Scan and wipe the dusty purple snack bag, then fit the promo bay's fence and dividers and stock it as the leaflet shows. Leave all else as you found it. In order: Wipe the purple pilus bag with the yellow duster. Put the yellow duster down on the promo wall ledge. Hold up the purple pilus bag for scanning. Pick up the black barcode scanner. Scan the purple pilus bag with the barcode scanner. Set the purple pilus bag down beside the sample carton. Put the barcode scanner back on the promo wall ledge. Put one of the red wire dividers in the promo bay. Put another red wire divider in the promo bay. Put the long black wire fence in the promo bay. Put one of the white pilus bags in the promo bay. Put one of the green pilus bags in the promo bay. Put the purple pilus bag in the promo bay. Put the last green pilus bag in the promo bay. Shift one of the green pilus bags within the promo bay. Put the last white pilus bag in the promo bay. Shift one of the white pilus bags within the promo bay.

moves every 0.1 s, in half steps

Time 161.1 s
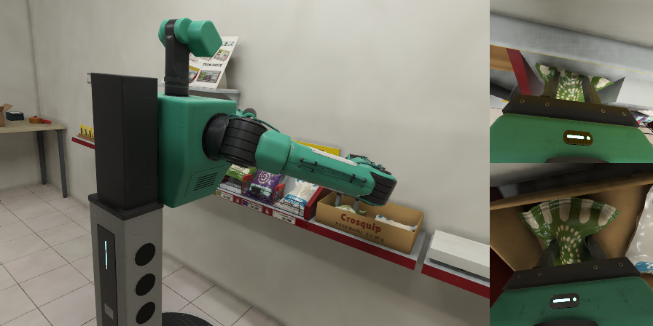C515 R615624540492599490582501443059e599562455 L517591632516596522580500440044e415540618

R491504502500500500490
R494504499500500500490
R497506500500500500490
R497506500499500498490
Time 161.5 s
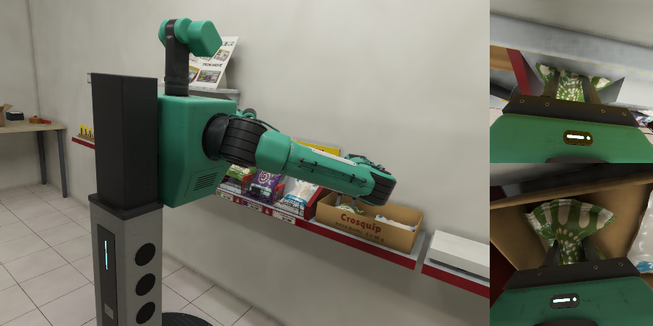C515 R614624541492599491582501443043e599562455 L517591632516596522580500440044e415540618

R496502498499500498490
R498490497499500498490
R496472495499500498490e504484499
R496454495500500500490e506476498
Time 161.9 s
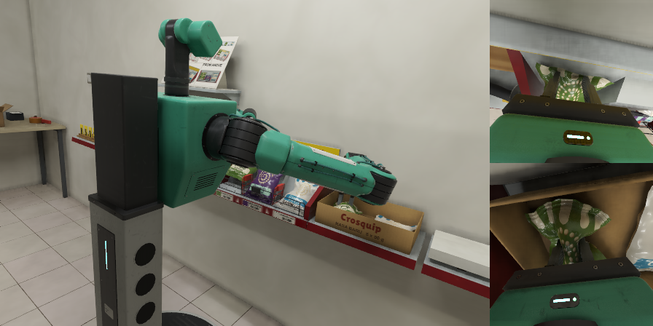C515 R614622541492599490582501443029e600560455 L517591632516596522580500440044e415541618

R496442495500500500490
R494436495500500500490
R491436492499500498490
R493444490499500498490
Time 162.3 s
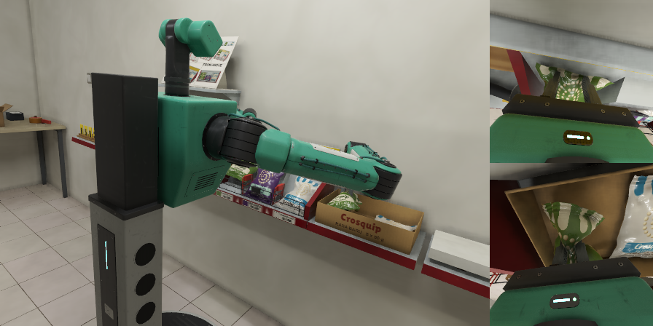C515 R613609539493599490582500443017e601555453 L517591632516596522580500440044e415540618

R494458492500500500491
R494476495500500500492
R496490498500500500493
R498496501500502500494
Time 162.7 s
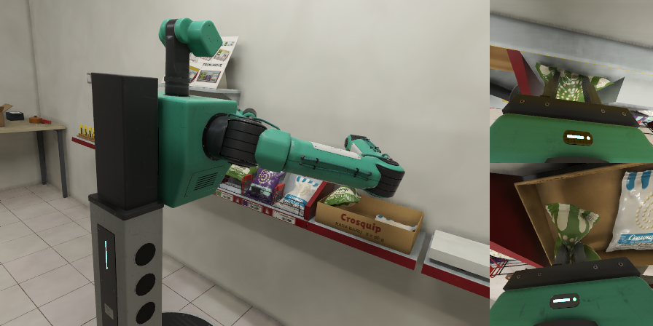C515 R612604538493599490582500443011e601553452 L517591632516596522580500440044e415540618

R498498501500502500494
R497498500500500500494
R499498498500500500495
R499498498500500500495
